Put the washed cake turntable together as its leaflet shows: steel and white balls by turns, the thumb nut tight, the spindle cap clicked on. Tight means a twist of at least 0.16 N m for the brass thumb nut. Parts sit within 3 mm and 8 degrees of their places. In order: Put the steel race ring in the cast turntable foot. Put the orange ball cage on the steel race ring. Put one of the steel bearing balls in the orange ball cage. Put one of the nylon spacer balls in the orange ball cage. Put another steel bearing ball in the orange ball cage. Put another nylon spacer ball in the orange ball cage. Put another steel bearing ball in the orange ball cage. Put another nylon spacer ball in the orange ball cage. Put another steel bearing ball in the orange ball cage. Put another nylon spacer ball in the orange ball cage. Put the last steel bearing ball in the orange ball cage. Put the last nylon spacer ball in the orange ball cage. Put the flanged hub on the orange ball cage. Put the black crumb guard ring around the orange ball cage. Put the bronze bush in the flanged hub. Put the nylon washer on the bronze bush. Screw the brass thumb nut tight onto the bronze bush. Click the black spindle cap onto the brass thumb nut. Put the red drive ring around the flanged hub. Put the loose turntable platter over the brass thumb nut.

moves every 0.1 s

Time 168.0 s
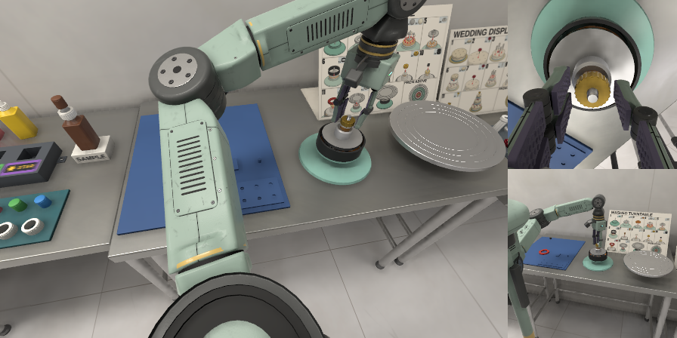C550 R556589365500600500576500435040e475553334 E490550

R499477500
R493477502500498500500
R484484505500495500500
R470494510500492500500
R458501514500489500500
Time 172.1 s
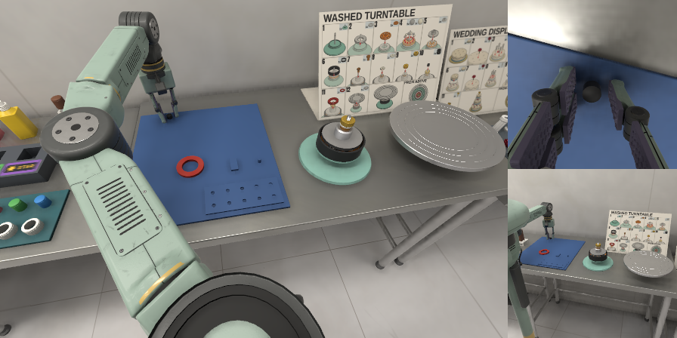C550 R431618406500600500590500543030e436567317 E490550

R500500500500500500479
hold
hold
hold
hold
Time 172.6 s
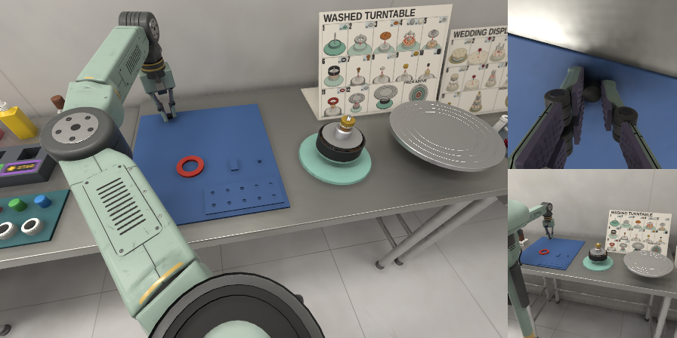C550 R431618406500600500590500543015e436567317 E490550

hold
hold
hold
R500492500
R500479500
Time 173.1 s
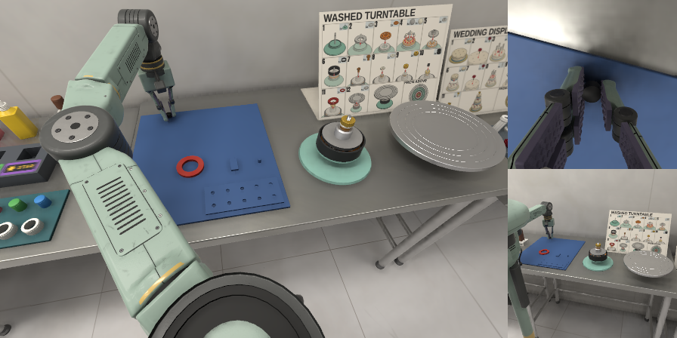C550 R431617406500600500590500543015e437567317 E490550

R507469497
R518468494
R530474490
R541482486
R548487484
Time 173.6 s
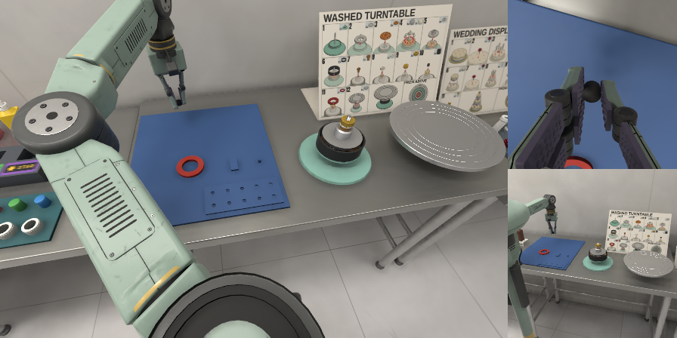C550 R446602401499600501590500543015e435559314 E490550

R551489483
R552488483
R552488483
R553488482
R552489483
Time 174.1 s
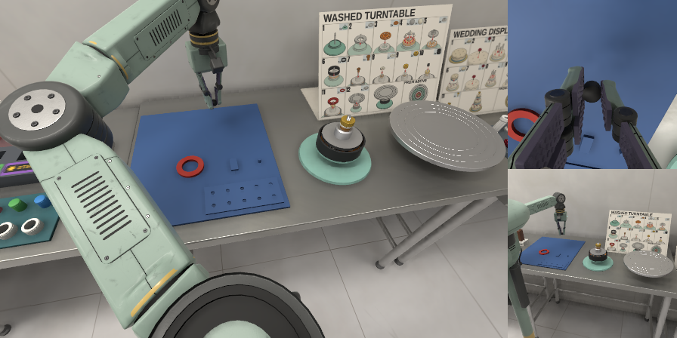C550 R474595392499600501590501543015e436555312 E490550

R551489483
R552488483
R552488483
R553488483
R552489483
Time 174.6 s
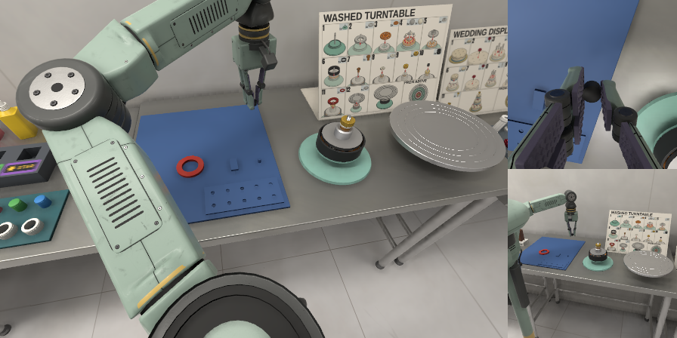C550 R502589383500600500590500543015e443550316 E490550

R552488483
R551488483
R551488483
R552488483
R550489483
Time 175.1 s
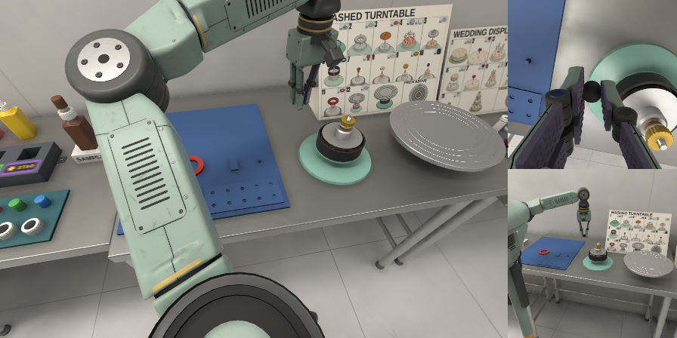C550 R530582374499600500590501543015e457544323 E490550

R550489483
R552489483
R546493485
R537497487
R525504492
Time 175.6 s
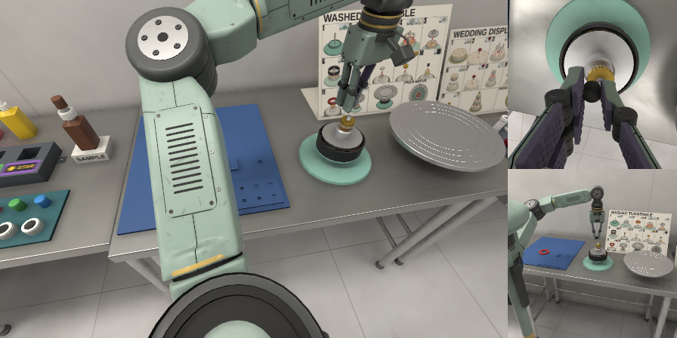C550 R554579365500600500590500543015e474540328 E490550

R511513496
R503514499
R500507500
hold
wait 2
R500501500
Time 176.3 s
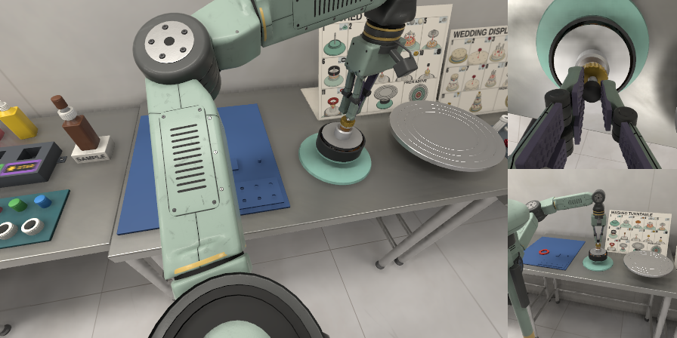C550 R556583365500600500590500543015e475542329 E490550

R500502501
R500504501
R500506500
R500507500
R500506500
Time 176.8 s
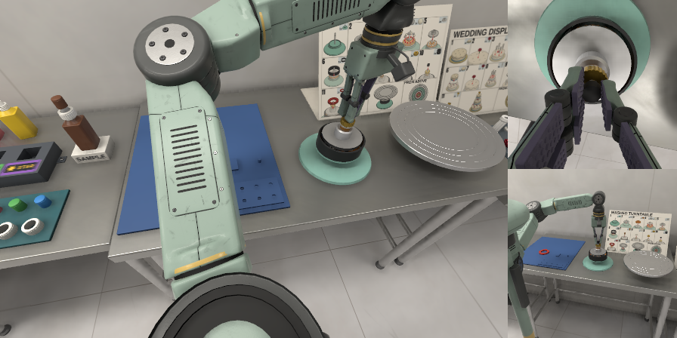C550 R556585365500600500590500543015e475543330 E490550

R500506500
R500505500
R500506500
R500507500
R500507500
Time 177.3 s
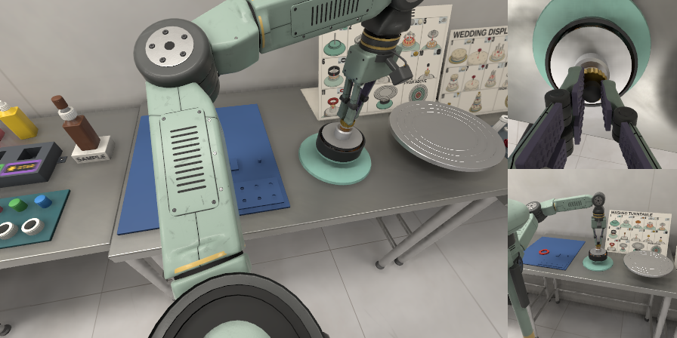C550 R556586365500600500590500543015e474543330 E490550

hold
R500504500
R500502500
R500500500
R500498500
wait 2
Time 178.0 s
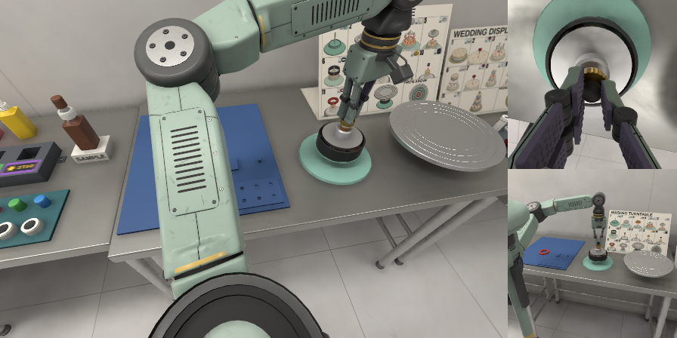C550 R556586365500600500590500543015e474543330 E490550

R500498499500500500540
R500499499500500500540
R500500500500500500540
R500500501500500500540
R499489500500500500540
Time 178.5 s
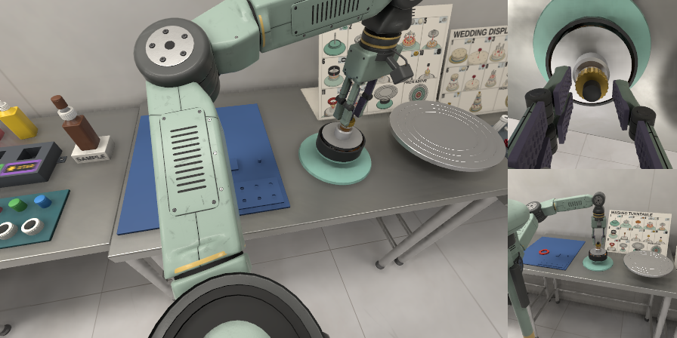C550 R556586365500600500590500543042e474543330 E490550

R497479499500500500540e501488494
R487483498500500500539
R474494497
R460503496
R450508494
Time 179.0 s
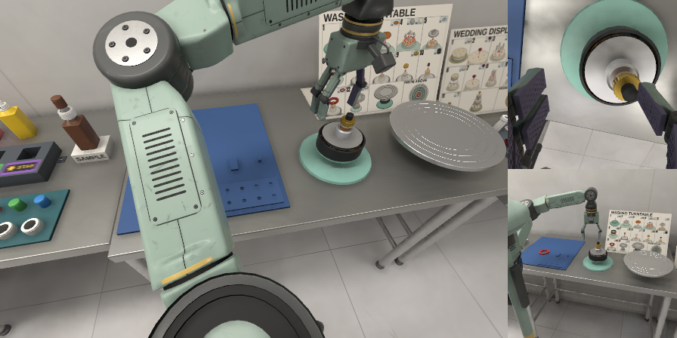C550 R542581363500600500590500543086e466540325 E490550

R447511494
R446513494
R445514494
R446514494
R447514494
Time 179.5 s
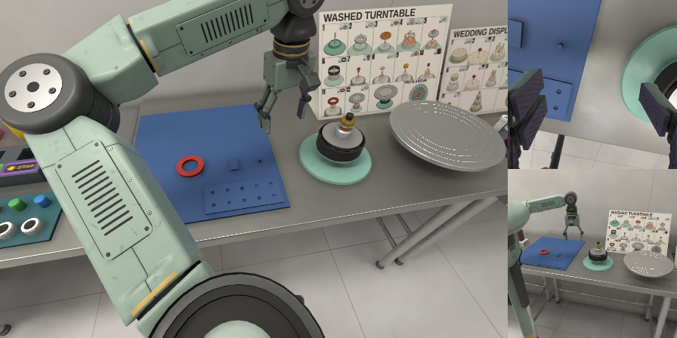C550 R516587360501600501590499543086e441547313 E490550

R447514494
R446514494
R446515493e469512467
R448514493e473509466
R448514494e477499462
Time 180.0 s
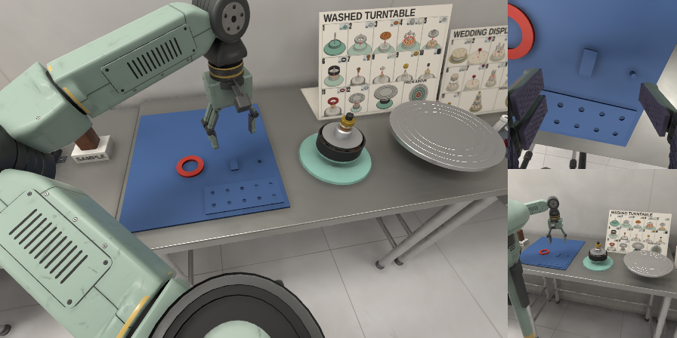C550 R484596356501600500590499543086e423554296 E490550

R447514494e480499462
R446514494e481507465
R452515494
R459517495
R474520497
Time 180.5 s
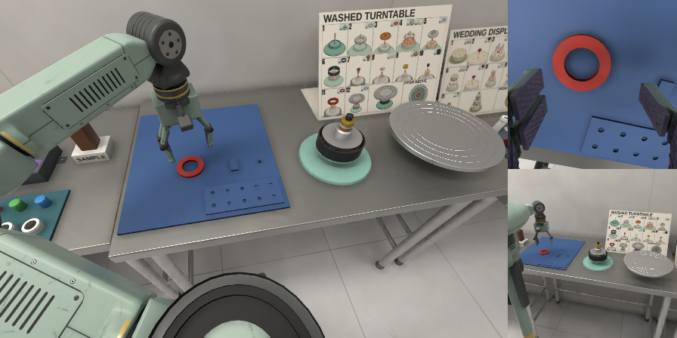C550 R459605353501600500590499543086e413559278 E490550

R487521499
R497513500
R500505500
hold
hold
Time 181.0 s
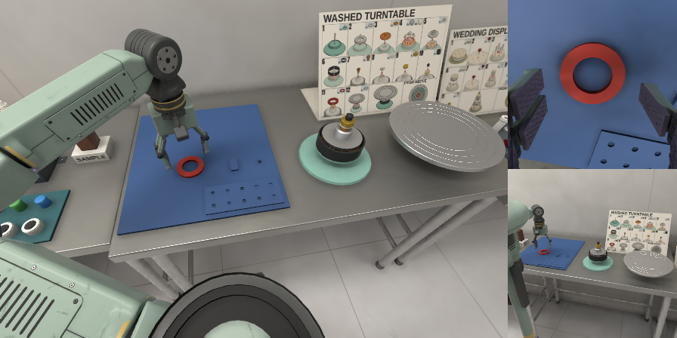C550 R457610353500600500590500543086e412562276 E490550

R500509501
R500519501
R500521500
R500517500
R500510500
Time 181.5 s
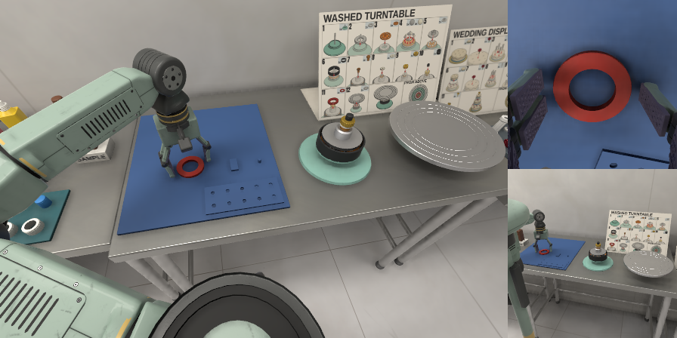C550 R457618353500600500590500543086e411566276 E490550

hold
hold
hold
R500500500500500500477
hold
hold
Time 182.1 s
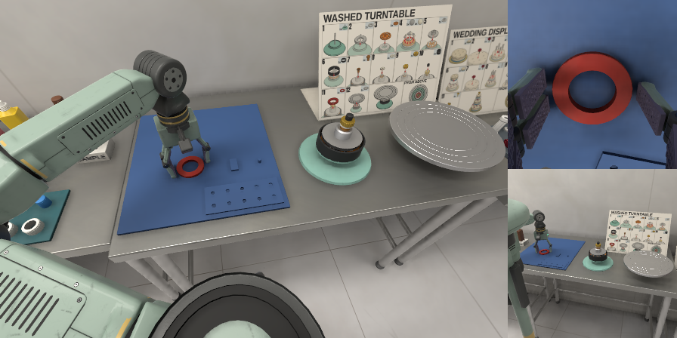C550 R457618353500600500590500543078e411567276 E490550

hold
hold
hold
hold
hold
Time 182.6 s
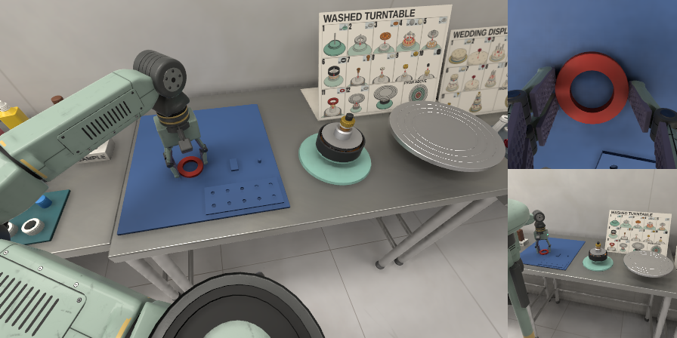C550 R457618353500600500590500543065e411567276 E490550

R500493500
R501479500
R508469501500498500500
R519466502500494500500
R532471504500490500500
